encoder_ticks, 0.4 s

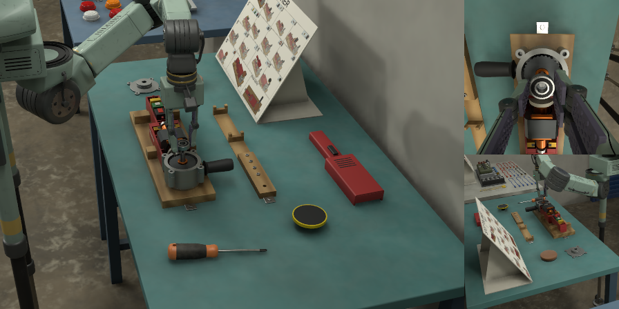R joints -33 111 64 125 58 97 -9, 494 -201 137, 0 0 -100, -100 0 0, 30. Torso joints 618. Base. Camera 178 -1494 974, 26 79 -55, 95 -30 3
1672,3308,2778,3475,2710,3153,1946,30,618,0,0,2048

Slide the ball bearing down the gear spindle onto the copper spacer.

1671,3301,2790,3486,2721,3144,1944,18,618,0,0,2048
